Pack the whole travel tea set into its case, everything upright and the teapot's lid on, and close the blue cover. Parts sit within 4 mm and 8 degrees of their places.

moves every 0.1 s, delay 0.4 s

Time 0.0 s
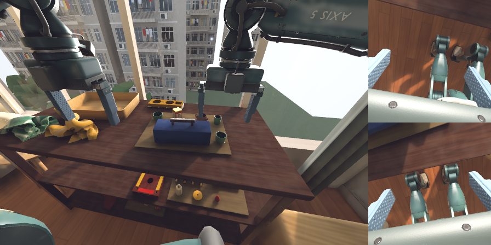C534 R525545321500600500598500483110e588501282 L445540310500600499598500482110e387493263 E510534

hold
R500498500 L500498500
R500492500e500492500 L500492500e500492500
R500483500e500483500 L500484500e500483500
R500476500e500477500 L500477500e500477500
R500473500e499476500 L500473500e501476500
R500475500e499477500 L500474500e501477500
R500477500e500478500 L500476500e501478500
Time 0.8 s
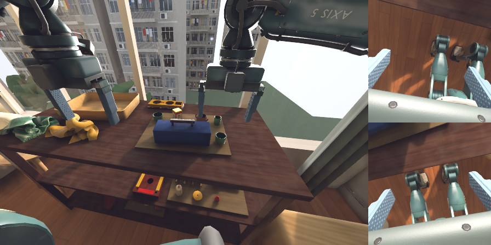C534 R525544321500600500598500483110e588501282 L445539310500600499598500482110e387493263 E510534

R500479500e500479500 L500479500e500479500
R500480500e500479500 L500480500e500479500
R500479500e500479500 L500480500e500479500
R500481500e500480500 L500481500e500480500
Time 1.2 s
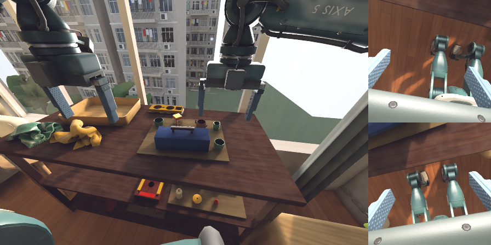C534 R525543321500600500598500483110e588501282 L445538310500600499598500482110e387492263 E510534

R500486500e501482501 L500486500e499482501
Re502489501 Le498489501
hold
hold
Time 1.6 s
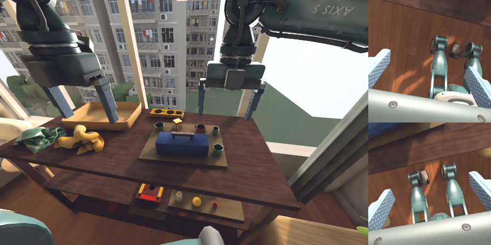C534 R525543321500600500598500483110e588501282 L445538310500600499598500482110e388492263 E510534

hold
hold
hold
B500501496
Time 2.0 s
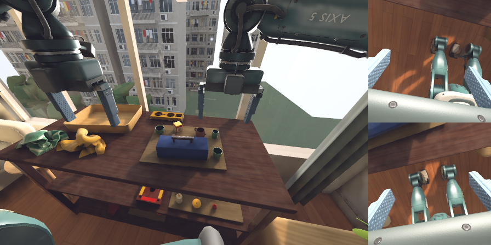C534 R525545321500600500598500483110e588501282 L445540310500600499598500482110e387493264 E510534

B499504489
B498507481
B497510473
B496513465
B495516457
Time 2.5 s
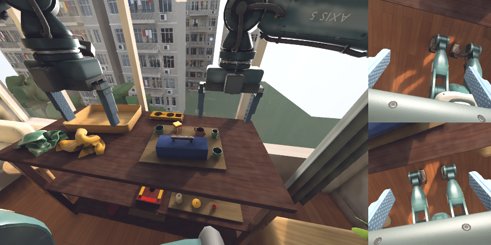C534 R525545321500600500598500483110e588501282 L445540310500600499598500482110e387493263 E510534

B495519450
B495521444
B494523438
B494525433
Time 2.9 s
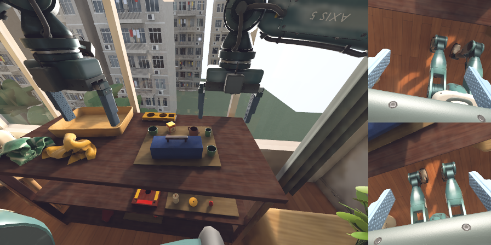C534 R525545321500600500598500483110e588501282 L445540310500600499598500482110e387493263 E510534

B494527429
B493528425
B493529420
B493530418
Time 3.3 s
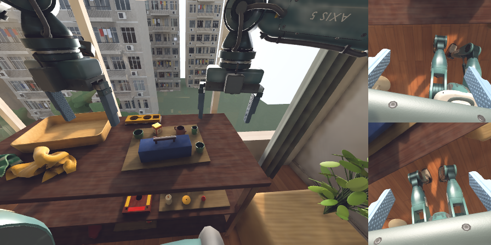C534 R525545321500600500598500483110e588501284 L445540310500600499598500482110e387493261 E510534

B493531417
B493532416
B493532415
B493531415
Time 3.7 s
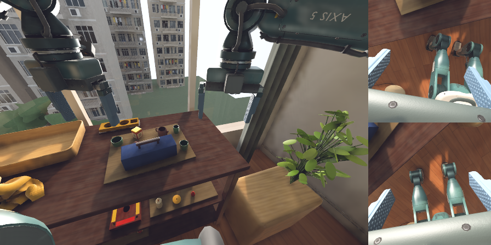C534 R525545321500600500598500483110e588501282 L445540310500600499598500482110e387493264 E510534

B493531417
B493530420
B493529422
B493527425
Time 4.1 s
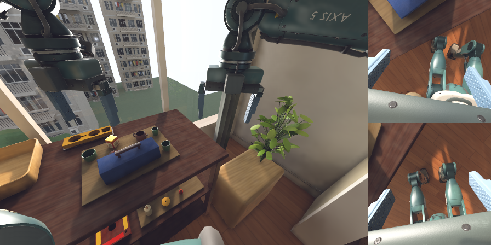C534 R525545321500600500598500483110e588501282 L445540310500600499598500482110e387493264 E510534

B493526430
B494524436
B494522441
B495520446
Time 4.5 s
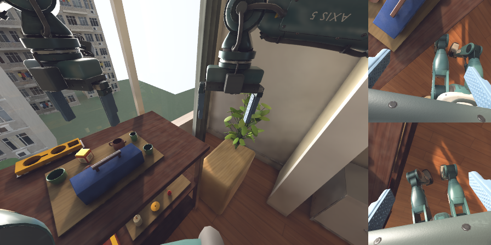C534 R525545321500600500598500483110e588501282 L445540310500600499598500482110e387493264 E510534

B496517454
B496515461
B496512468
B497509475
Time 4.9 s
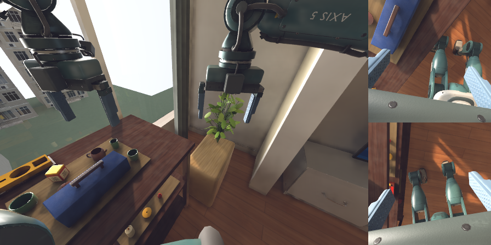C534 R525545321500600500598500483110e588501284 L445540310500600499598500482110e387493261 E510534

B499506483
B499503492
hold
hold
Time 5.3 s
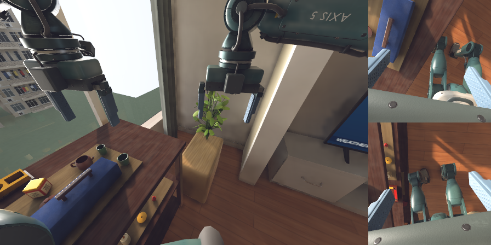C534 R525545321500600500598500483110e588501282 L445540310500600499598500482110e387493264 E510534

hold
hold
E503501
E521503
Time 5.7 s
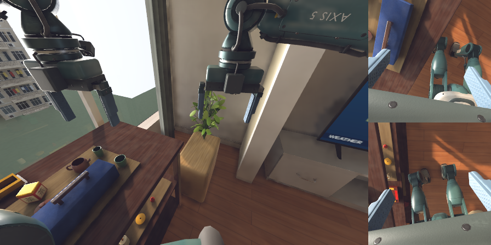C534 R525545321500600500598500483110e588501282 L445540310500600499598500482110e387493264 E510534

E552508
E584513
E604516
E603516
